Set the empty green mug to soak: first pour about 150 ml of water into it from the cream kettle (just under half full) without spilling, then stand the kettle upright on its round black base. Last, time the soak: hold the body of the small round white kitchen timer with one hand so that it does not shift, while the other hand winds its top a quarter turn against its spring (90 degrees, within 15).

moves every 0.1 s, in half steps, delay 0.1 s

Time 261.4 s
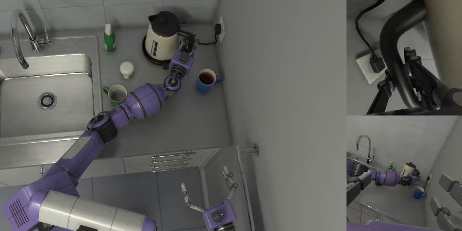C572 R549811297468511594594492533128e571861176 L555873456539500592408494539013e463863349

hold
hold
hold
hold
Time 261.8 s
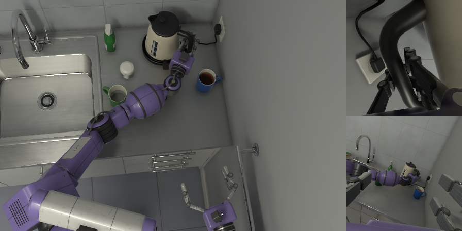C572 R549811297468511594594492533128e571861176 L555873456539500592408494538013e463863349

hold
hold
hold
L500502500500500498516
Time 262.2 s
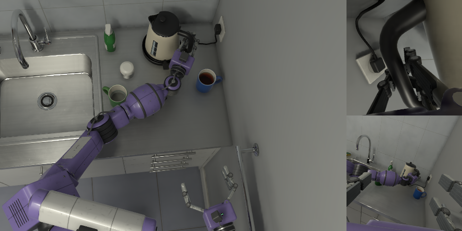C572 R549811297468511594594492533128e571861176 L555873456539500592408494538013e463863349

hold
hold
hold
hold
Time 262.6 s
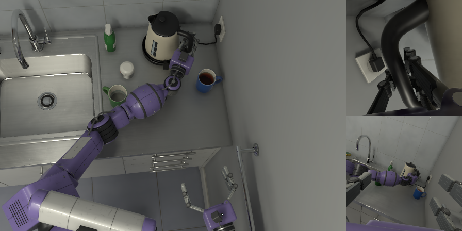C572 R549811296468511594594492533128e571861176 L555873456539500592408495539034e464863349

L498502498
L494502485
L486502469
L481500456e453536497
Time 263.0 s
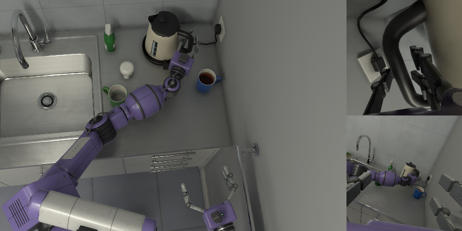C572 R549811297468511594594492533128e571861176 L553873453539500592408495539039e460867349

L478498448e449536496
L477500444e451536492
L478500448e456534489
L483500458e467526492
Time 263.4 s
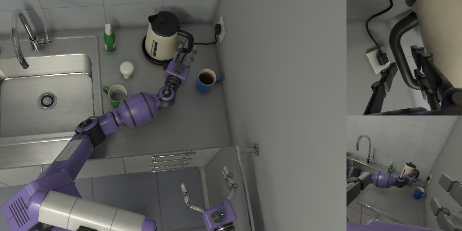C572 R549811296468511594594492533128e571861176 L548873441539501592408494539042e449875347

L488500469
L494500485
hold
L500500500
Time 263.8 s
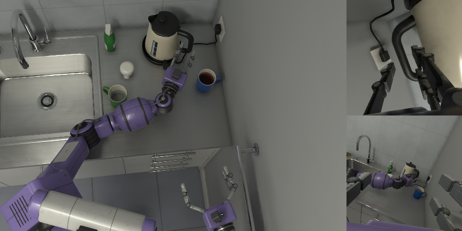C572 R549811296468511594594492533128e571861176 L547873437539500592408494539043e446877346

hold
hold
hold
L500502502
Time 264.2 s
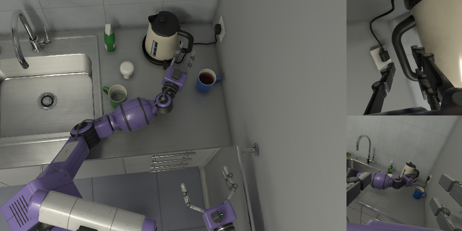C572 R549811296468511594594492533128e571861176 L547873437539500592408494539043e446877346

hold
hold
hold
R493512513500500500460 L501496492496502496500
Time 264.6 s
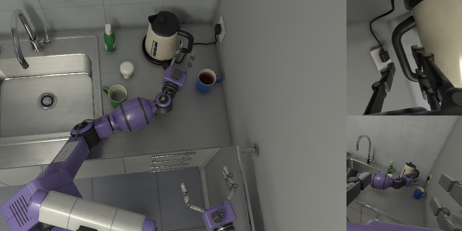C572 R549811296468511594594492533128e571861176 L547873437539500592408494539043e446877346

R489528529502500502460 L502490482489506493500
R481546546506500501460 L502486470483510490500
R477558559508500501500 L501482460479514488500
R474568569508500501500 L500478448471520489500
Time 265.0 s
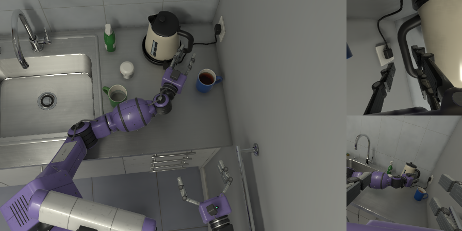C572 R546820306468507594594491533122e570866180 L547870431545508589411506545043e441878347

R471574576506500501460 L495474440463524490525e444482525
R469574580506500501474 L483474438455528495500e432462538
R469572580506500501500 L469480439450530504500e423446545
R469572580506498499500 L447486460447528512500e421424551
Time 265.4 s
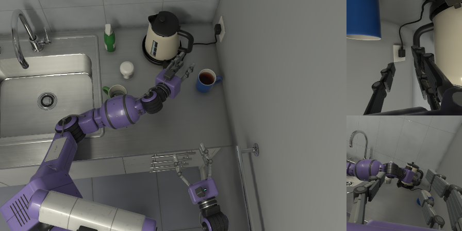C572 R539835323467501595594490533081e567877192 L543865418561533572421525556043e428871354

R469572582506498499500 L428492486446524520500e430410552
R468570586506498499500 L411494514448516524500
R468570586506498499500 L401496532451506528500
R468566586504498498500 L396494538453498528500
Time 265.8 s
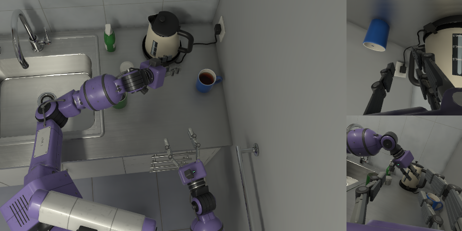C572 R532850341465496594593488534081e561887207 L525864419560565546422533554057e415854363

R468564588504498498500 L394498537457494527500
R464558591504496498500 L391504529459490529500
R463556593502496498500 L390510521462486533500
R463550593500494496500 L396518510466486534500
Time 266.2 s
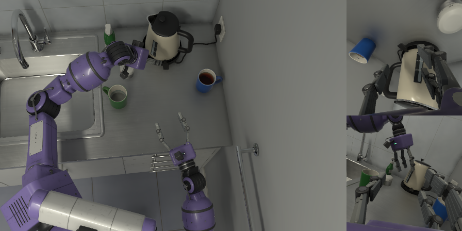C572 R523864364462494592592485537081e556891224 L500865425538589524411528537068e411842366

R459548593497492494500 L407524499470486534500
R457544596497490492500 L425524493477488531500
R453544596495488491500 L441522491483492526500
R450544592491486489500 L457518491488494521500
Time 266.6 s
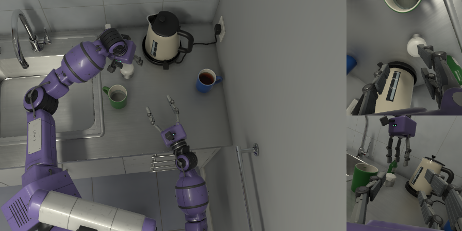C572 R515872382455497589588481544081e552890244 L486870423519597512405516528068e411838367

R450546590487484489500 L473512493494496515500
R448550589486484487500 L485506496497498508500
R449554584484484488500
R452552576484484488500
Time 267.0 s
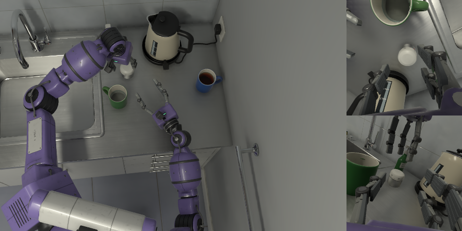C572 R503883401444509583580479556081e544883266 L482871422512599509404510526068e411837368

R459548563487486489500
R469536546489490491500
R479526531491492495500
R492512517
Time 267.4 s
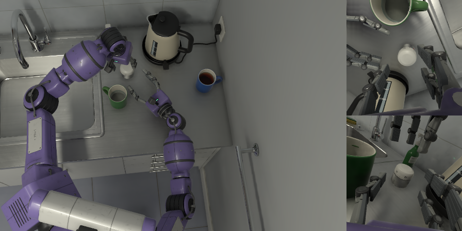C572 R496892412437519575572479566081e536876280 L482871422512599509404510525068e411837368

R499504506498500498500
hold
hold
R491506509
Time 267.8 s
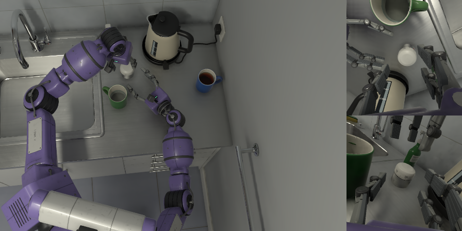C572 R496891412438520576573479565081e536875281 L482871422512599509404510525068e411837368

R480512522
R473512529
R475512531
R479508527
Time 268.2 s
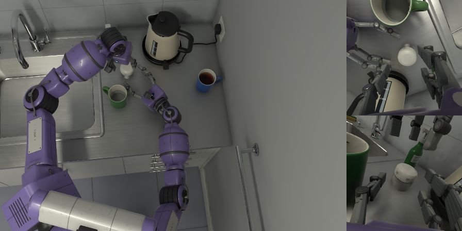C572 R491894418437520575572479566081e529872287 L482871422512599509404510525068e411837368

R482506522
R484504520
R482502520
R484502520
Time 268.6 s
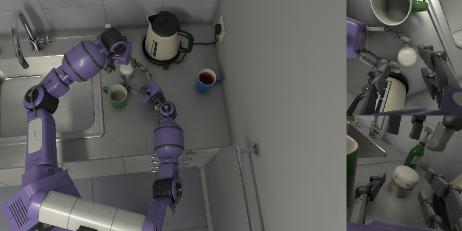C572 R487895423438520576573479565081e523867293 L482871422512599509404510525068e411837368

R486500518
R491500509
hold
R502502500
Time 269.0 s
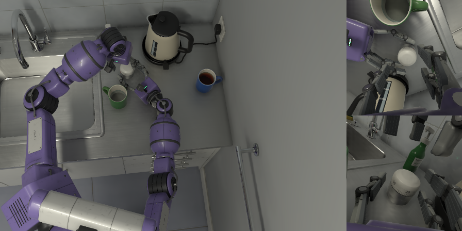C572 R485895425438520576573479565081e520864296 L482871422512599509404510525068e411837368

R502502500500500500470
hold
hold
hold
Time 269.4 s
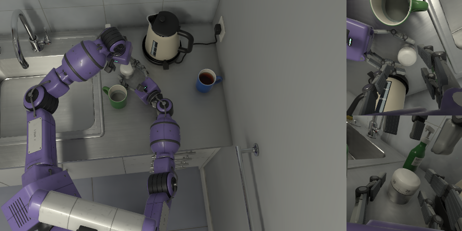C572 R485895425438520576573479565078e520863296 L482871422512599509404510525068e411837368

hold
hold
hold
hold
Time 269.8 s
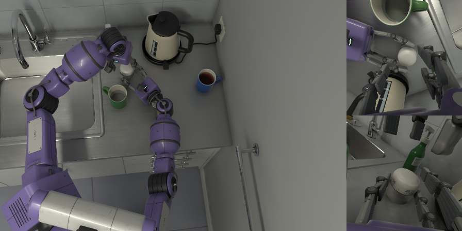C572 R485895425438520576573479565061e520864296 L482871422512599509404510525068e411837368

L500516500
L498534500
L498546500
L498546502
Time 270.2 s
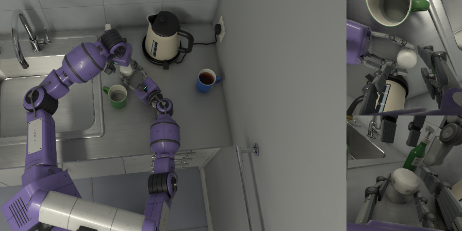C572 R485895425438520576573479565061e520864296 L482879422512599509404510526068e410840367

L498540500
L500530500
L500526500
L500524500
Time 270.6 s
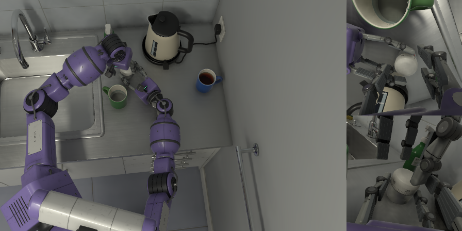C572 R485895425438520576573479565061e520864296 L482885422512599509404510525068e409843366

L500522500
L500520500
L500512500
hold
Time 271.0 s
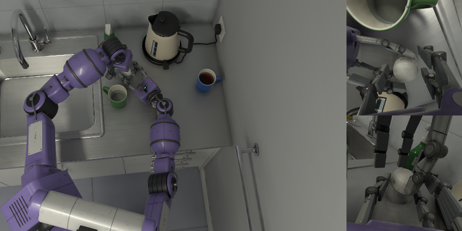C572 R485895425438520576573479565061e520864296 L482889422512599509404510525068e409845365

hold
L500500500500500500478
hold
hold
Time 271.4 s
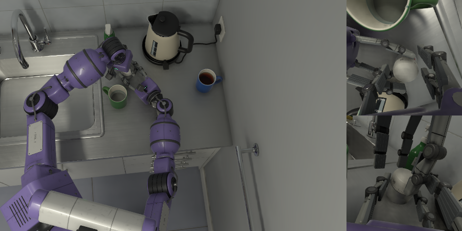C572 R485895425438520576573479565061e520864296 L482889422512599509404510525068e409845365

hold
hold
hold
hold
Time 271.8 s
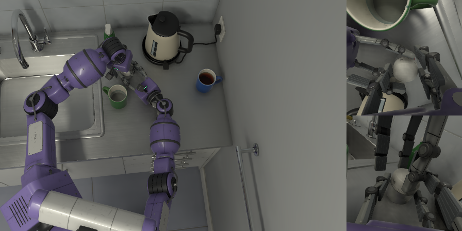C572 R486895425438520576573479565061e520864296 L482889422512599509404509525055e409845365

hold
L500500500500506500500
L498500500500512500500
L496500502498520498500
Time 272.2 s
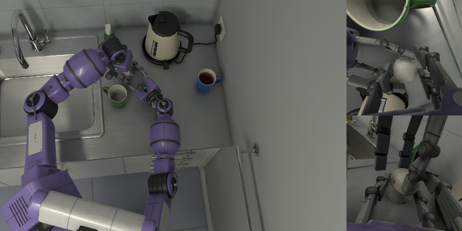C572 R486895425438520576573479565061e520864296 L481889422512599509405509529054e409844365

L496502502498526500500
L495502505500530500500
L495502505500534500500
L495502505500538500500
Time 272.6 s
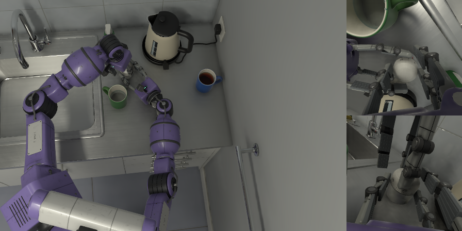C572 R486895425438520576573479565061e520864296 L480888423515599505413510549053e409843366

L495502505500538500500
L496506504502538502500
L496508504502538502500
L498506504500538500500
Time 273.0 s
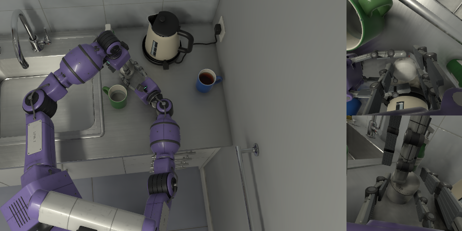C572 R486895425438520576573479565061e520864296 L479888425516599502430510571049e409842366

L498506504498538502500
L498506504500538502500
L498508504500538502500
L498508504500538500500
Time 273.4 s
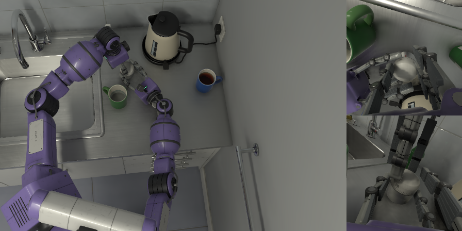C572 R486895424438520576573478565061e520864296 L478888426515599497452510587049e412840367

L498508504500538500500
L498508504500538502500
L500508504500538502500
L500508504500540502500
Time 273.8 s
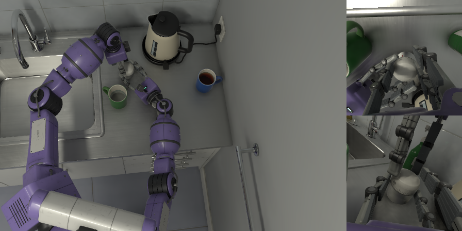C572 R486895424438520576573478565061e520864296 L478888428515599494478510597049e415839368

L500508504500540502500
L500508504500538502500
L500508504498538502500
L500508504498534502500
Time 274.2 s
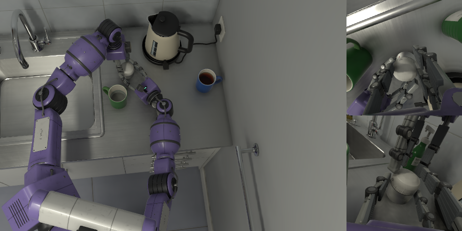C572 R486895424438520576573478565061e520864296 L478888429512599490505510599049e420837369

L502508502500528502500
L500508502500522502500
L500508500500518500500
hold
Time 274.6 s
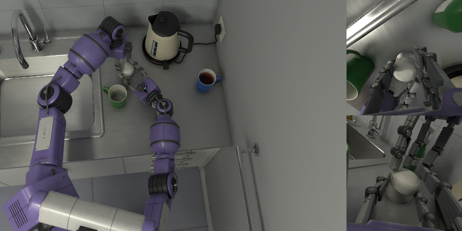C572 R486895424438520576573479565061e520864295 L478888430510599488522510597049e423836369

hold
L502508496500502502519
hold
hold
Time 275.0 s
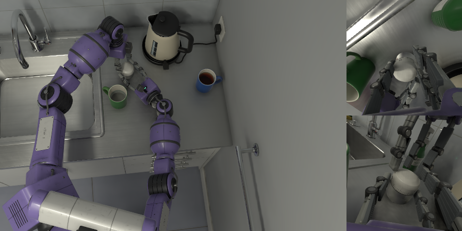C572 R486895424438519576573479565061e520864295 L478888430510599488522509597048e423836369

hold
hold
hold
hold
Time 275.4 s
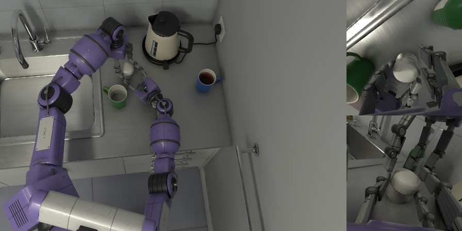C572 R485895425438520576573479565061e520864296 L478889430509599488523510597068e423836369

hold
hold
hold
R500500500500500500517 L500496500
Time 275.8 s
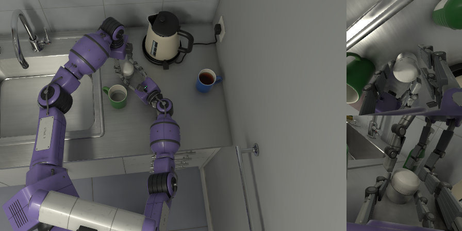C572 R485895425438520576573479565061e520864296 L478889430509599488523510597068e423836369

L500482500
L500464500e496476504
L500446496
R502500498 L499436492
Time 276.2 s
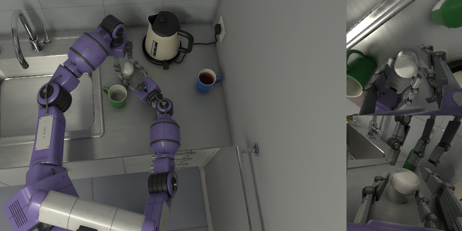C572 R486894425438519576573478565078e520863296 L478880430509599488522510597068e423832370

R513504486 L502426486
R523506473 L506418485
R532490464 L503436488
R535482456 L503456490e496476502
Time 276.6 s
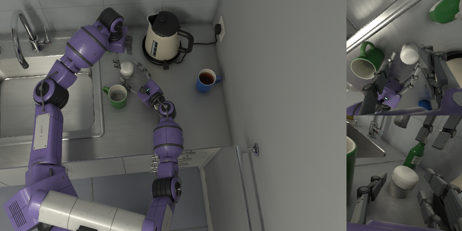C572 R490894420438520576573479565078e527870289 L478866427509599488523509597068e421826371

R541472451 L499480494e496482502
R540466449
R533468458 L500500500
R525480469
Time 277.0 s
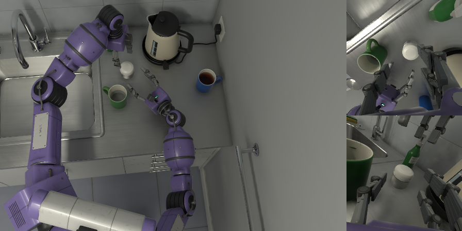C572 R498888409438520576573479565078e540875278 L478864426509599488523510597068e421824371

R512488484
hold
hold
hold
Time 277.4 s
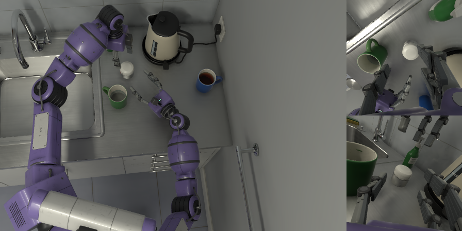C572 R500886407438520576573479565078e543875276 L478864426509599488523510597068e421824371

hold
hold
hold
hold
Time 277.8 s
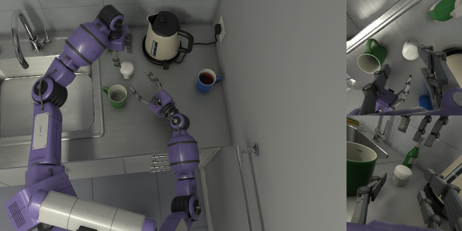C572 R500886407438520576573479565078e543875276 L478864426509599488523510597068e421824371

hold
hold
hold
hold
